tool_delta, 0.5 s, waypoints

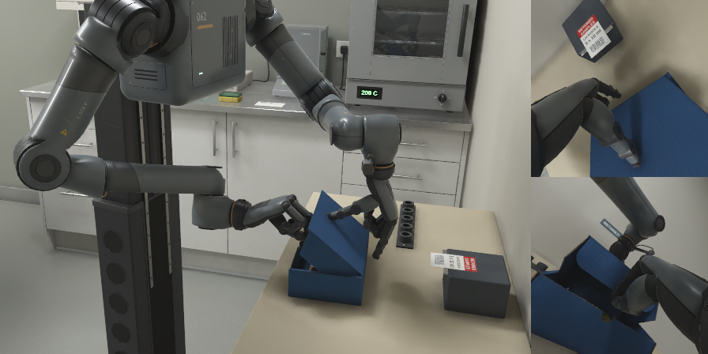R 101 519 1076, 78 58 -23, 56 -82 -15, 0, tips 14 35 124, 23 43 122, 6 44 71, -13 41 63. L 197 520 1072, -57 80 15, -80 -59 11, 75, tips 17 18 120, 29 -104 124, 6 -44 75, -13 -40 67. Base. Camera 613, 0 35 94, 100 -1 0

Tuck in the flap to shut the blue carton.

R499502500511500500500t501506498i501509502m500500498r500500499 L498496506503500499478t503471507i500500500m500500500r500500500 B500500500
